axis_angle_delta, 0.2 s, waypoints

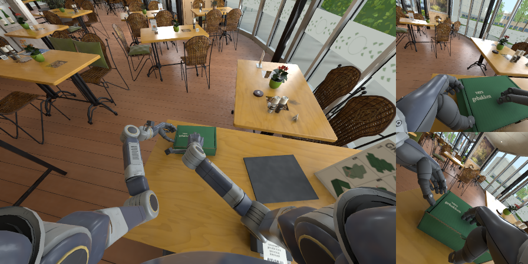R 488 9 88, 21 3 -98, 97 -10 21, 86, tips 15 -2 124, 21 96 125, 4 101 125, -12 96 121, -27 95 107. L 569 113 95, -8 -71 -70, -100 7 4, 68, tips 17 -5 124, 21 -89 125, 4 -88 125, -12 -88 122, -27 -90 109. Base. Head -3 52. Camera 105 -4 697, 62 -3 -78, -5 -100 0

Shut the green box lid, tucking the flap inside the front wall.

right position: -0.1 0.1 1.0; rotation: 0.29 0.91 -0.28 0.2; gripper: 8.4; thumb: 0.0 0.0 0.0; index: 0.1 0.1 0.0; middle: 0.0 -0.2 0.1; ring: 0.0 0.0 0.0; little: -0.1 0.2 -0.1
left position: -0.3 -0.1 -0.7; rotation: 0.66 -0.59 -0.46 1.1; gripper: 6.7; thumb: -2.0 0.0 -0.3; index: 0.0 0.1 0.0; middle: 0.0 0.1 0.0; ring: 0.0 0.0 0.0; little: 0.0 0.0 0.0
base: 0.0 0.0 0.0
head: 0.1 0.0
